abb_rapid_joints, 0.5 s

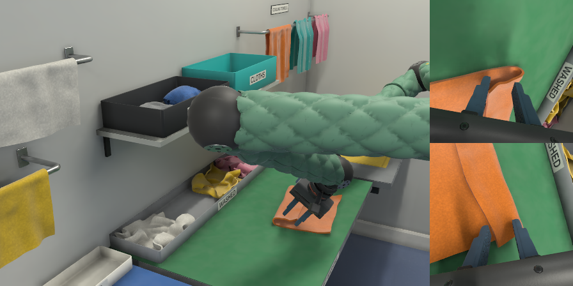R joints 72 65 -100 133 38 -41 169, 601 -179 35, 46 46 -75, 85 0 52, 34. L joints 97 30 -128 136 32 -74 33, 562 44 36, 56 -9 -82, 83 0 56, 34. Torso joints 651. Base. Camera 206 1148 684, 46 -82 -34, -88 -48 -1
T_ROB_R: MoveAbsJ [71.5,65.5,-100.5,133.3,37.9,-41.2,168.7], vmax, fine, tool0;
T_ROB_R: g_MoveTo 33.8;
T_ROB_L: MoveAbsJ [96.9,29.7,-128.1,136.2,31.6,-73.6,32.7], vmax, fine, tool0;
T_ROB_L: g_MoveTo 33.9;
Set_torso [651.1];
Set_base [0.0,0.0,0.0];

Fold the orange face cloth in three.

T_ROB_R: MoveAbsJ [74.2,67.0,-99.2,135.9,47.6,-47.6,165.3], vmax, fine, tool0;
T_ROB_L: MoveAbsJ [100.3,31.1,-126.1,138.3,41.3,-70.7,29.8], vmax, fine, tool0;
